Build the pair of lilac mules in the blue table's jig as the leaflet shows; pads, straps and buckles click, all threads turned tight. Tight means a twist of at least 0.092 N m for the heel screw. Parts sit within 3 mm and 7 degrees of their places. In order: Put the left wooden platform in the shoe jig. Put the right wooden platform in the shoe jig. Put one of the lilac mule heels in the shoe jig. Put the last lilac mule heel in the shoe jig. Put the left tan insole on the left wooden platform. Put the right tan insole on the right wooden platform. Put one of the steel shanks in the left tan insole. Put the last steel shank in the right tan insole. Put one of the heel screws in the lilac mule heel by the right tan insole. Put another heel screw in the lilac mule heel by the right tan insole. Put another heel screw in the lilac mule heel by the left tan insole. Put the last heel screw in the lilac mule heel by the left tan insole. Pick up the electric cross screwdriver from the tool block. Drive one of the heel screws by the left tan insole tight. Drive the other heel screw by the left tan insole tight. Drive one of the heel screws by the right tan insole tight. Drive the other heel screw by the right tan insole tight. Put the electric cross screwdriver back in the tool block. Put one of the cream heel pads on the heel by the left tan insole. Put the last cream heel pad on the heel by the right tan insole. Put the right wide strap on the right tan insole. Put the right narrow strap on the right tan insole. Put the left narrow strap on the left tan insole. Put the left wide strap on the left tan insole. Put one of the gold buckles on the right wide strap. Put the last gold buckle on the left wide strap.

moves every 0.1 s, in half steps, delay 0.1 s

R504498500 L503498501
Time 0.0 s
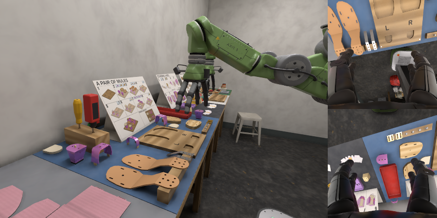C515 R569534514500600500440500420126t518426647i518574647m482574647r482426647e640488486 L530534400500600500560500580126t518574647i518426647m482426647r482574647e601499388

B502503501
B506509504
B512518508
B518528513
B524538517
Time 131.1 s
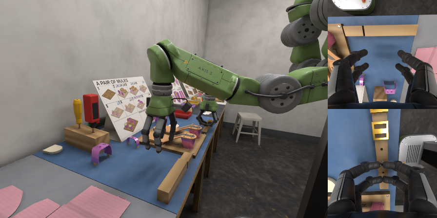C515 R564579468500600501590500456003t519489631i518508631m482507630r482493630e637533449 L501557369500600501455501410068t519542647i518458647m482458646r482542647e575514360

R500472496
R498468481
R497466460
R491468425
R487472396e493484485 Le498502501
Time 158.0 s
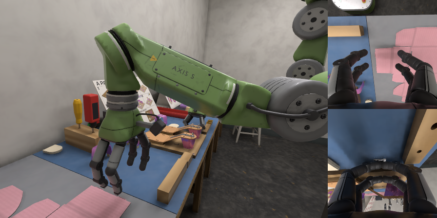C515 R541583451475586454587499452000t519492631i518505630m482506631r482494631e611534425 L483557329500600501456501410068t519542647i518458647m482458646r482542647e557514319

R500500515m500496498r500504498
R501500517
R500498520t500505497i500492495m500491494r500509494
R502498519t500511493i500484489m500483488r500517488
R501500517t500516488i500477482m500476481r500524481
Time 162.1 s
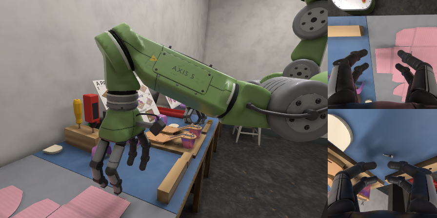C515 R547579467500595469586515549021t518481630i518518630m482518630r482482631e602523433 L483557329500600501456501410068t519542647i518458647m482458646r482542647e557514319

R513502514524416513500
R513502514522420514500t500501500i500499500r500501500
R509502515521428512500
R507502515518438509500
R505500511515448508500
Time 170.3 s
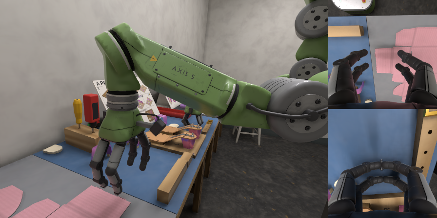C515 R544586471500600500587500451000t518492631i518506631m482508630r482495630e605528424 L483557329500600501456501410068t519542647i518458647m482458646r482542647e557514319

R502498499t500501499i500498499m500499499r500502499
R502496499t500500501i500499500m500499500r500501500
Rt500499500i500501500m500501500r500499500
Rt500498500i500502500m500502500r500498500
Rt500495500i500507500m500505500r500493500
Rt500492500i500510500m500508500r500489500
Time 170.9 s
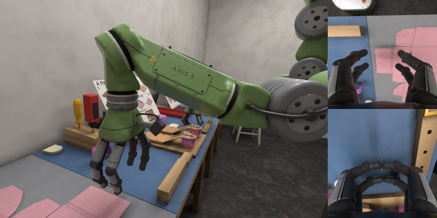C515 R544585471500600500587500451000t518491631i518507631m482509631r482494631e605528424 L483557329500600501456501410068t519542647i518458647m482458646r482542647e557514319

Rt500494500
hold
R502492499
R502484499
R497482495
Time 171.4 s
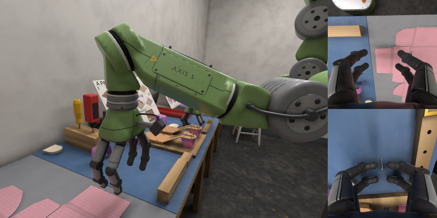C515 R544585471500600500587500451017t518483631i518516631m482517631r482483631e605528424 L483557329500600501456501410068t519542647i518458647m482458646r482542647e557514319

R496484491
R494486487499498498500
R495486489
hold
hold
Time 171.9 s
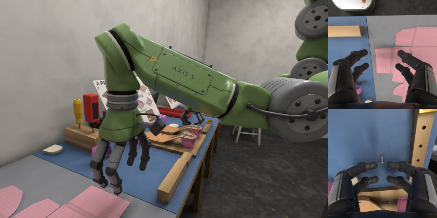C515 R543581469500600500588500452018t518483631i518517631m482517631r482483631e605527424 L483557329500600501456501410068t519542647i518458647m482458646r482542647e557514319

hold
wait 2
R502512499501496502500
R502524499503492501500
R502524499
R500516500
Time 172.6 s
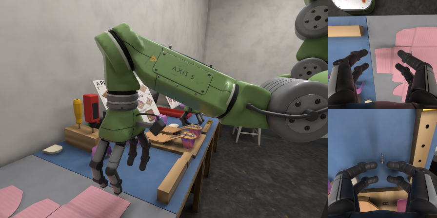C515 R543583469500600500589500454018t518483631i518517631m482517631r482483631e605528424 L483557329500600501456501410068t519542647i518458647m482458646r482542647e557514319

hold
hold
hold
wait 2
R502500499498500501500t500506500i500495500m500495500r500505500
R502502499
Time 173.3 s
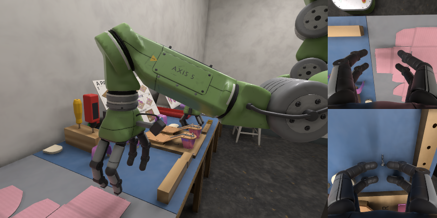C515 R543586469500600501589500455018t518483631i518517631m482517631r482483631e605528423 L483557329500600501456501410068t519542647i518458647m482458646r482542647e557514319

Rt500505500i500495500m500495500r500505500
Rt500503500i500495500m500495500r500505500
Rt500503500i500495500m500495500r500505500
Rt500498500i500499500m500495500r500505500
Rm500495500r500505500
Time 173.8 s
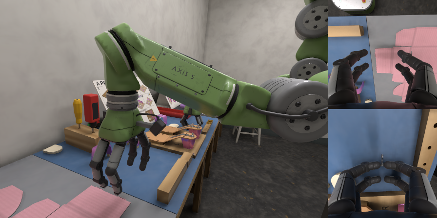C515 R543586469500600500589500455005t518489631i518511631m482510631r482490631e605528424 L483557329500600501456501410068t519542647i518458647m482458646r482542647e557514319

Rt500501499i500497499m500499499r500502499
Rt500504498i500496498m500498498r500502498
Ri500495498
Rt500503499
hold
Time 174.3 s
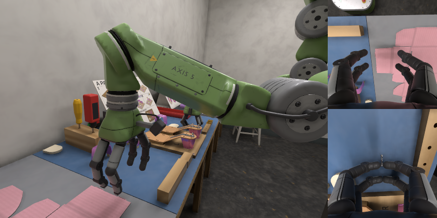C515 R543586469500600500589500455004t518489630i518509631m482507630r482493630e605528424 L483557329500600501456501410068t519542647i518458647m482458646r482542647e557514319

R503496501
R503492501
R502486499
R502482499
R502478499
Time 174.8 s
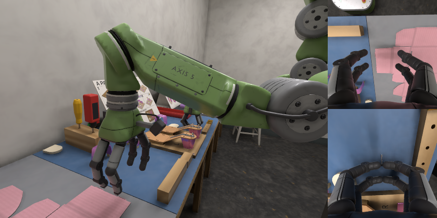C515 R543585469500600500589500455003t518490631i518509631m482507630r482493630e605528424 L483557329500600501456501410068t519542647i518458647m482458646r482542647e557514319

R502478499
R500480500
R502484499
hold
R502494499
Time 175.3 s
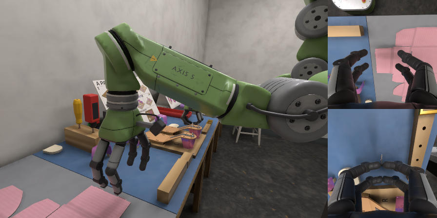C515 R543580469500600500589500455003t518490631i518509631m482507630r482493630e605527424 L483557329500600501456501410068t519542647i518458647m482458646r482542647e557514319

R502498499
hold
hold
R500478496
R498456490
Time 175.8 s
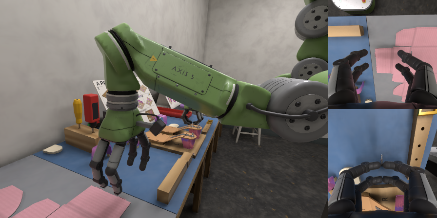C515 R543579469500600500589500455003t518490631i518509631m482507630r482493630e605526424 L483557329500600501456501410068t519542647i518458647m482458646r482542647e557514319

R489432467503512505500
R479424441504526514500
R470432412504546522500
R464448393504562531500
R460466380502568537500
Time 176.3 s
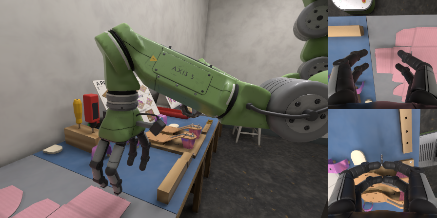C515 R537563456488599505576512436003t518490631i518509631m482507630r482493630e607525419 L483557329500600501456501410068t519542647i518458647m482458646r482542647e557514319

R458478376498570538500
R457488374493568541500
R458494376490566544500
R458500376484564547500
R457506374481564549500
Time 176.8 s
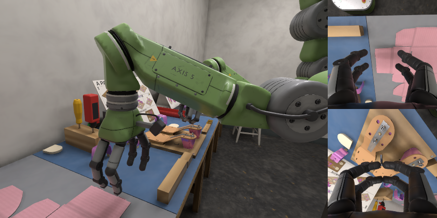C515 R525558424461590518518527405003t518490631i518509631m482507630r482493630e618535407 L483557329500600501456501410068t519542647i518458647m482458646r482542647e557514319

R457516374477560550500
R458530381475556551500
R464550400476544544500
R474564421483530534500
R486562451490516520500
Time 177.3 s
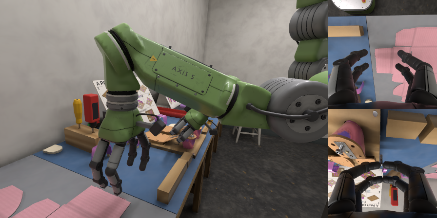C515 R514566396439574528464505407003t518490631i518509631m482507630r482493630e623540404 L483557328500600501456501410068t519542647i518458647m482458646r482542647e557514319

R494550478
R499528494
hold
R503500501
hold
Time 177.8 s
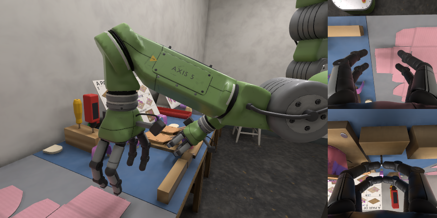C515 R513574391435571529460500408003t518490631i518509631m482507630r482493630e623541403 L483557328500600501456501410068t519542647i518458647m482458646r482542647e557514319

R503500501
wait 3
R506500499
R512500497
R515498495
R514496496
